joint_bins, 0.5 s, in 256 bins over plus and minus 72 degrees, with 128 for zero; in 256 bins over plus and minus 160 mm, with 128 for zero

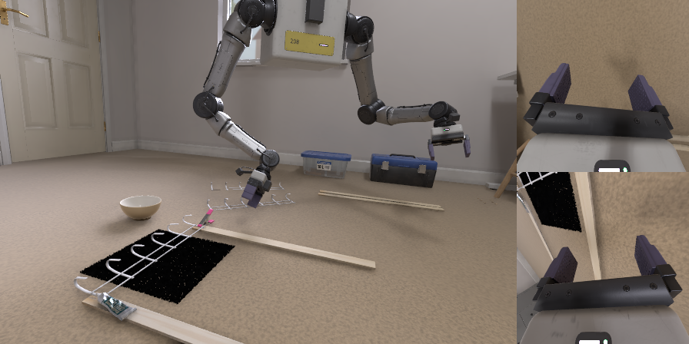R joints -11 26 -60 85 -29 -79 18, 175 -236 104, 33 -50 -80, -73 40 -56, 94. L joints -17 26 19 104 47 -67 120, 377 447 312, 49 -20 -85, -67 -70 -22, 94. Torso joints 10. Base. Camera 1124 -494 412, -94 28 -20, 28 96 5

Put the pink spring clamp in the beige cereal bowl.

126 141 107 121 107 129 79 255 128 128 128 128 128 128 128 255 128 128 128 128
